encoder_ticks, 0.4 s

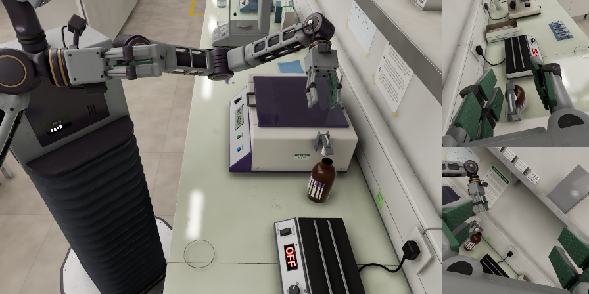R joints 70 26 -37 128 -118 58 4, 450 93 573, 43 90 -7, 83 -37 41, 112. L joints 15 63 22 89 -77 86 -39, 576 545 329, 59 -59 -54, -66 -74 9, 50. Torso joints 414. Camera 935 -202 857, -54 51 -67, 69 72 -1
2848,2350,1627,3500,707,2704,2089,112,2215,2761,2304,3062,1168,3027,1606,50,414

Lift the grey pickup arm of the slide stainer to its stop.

2848,2350,1628,3500,708,2704,2089,112,2328,2773,2100,2999,1091,3014,1524,50,414
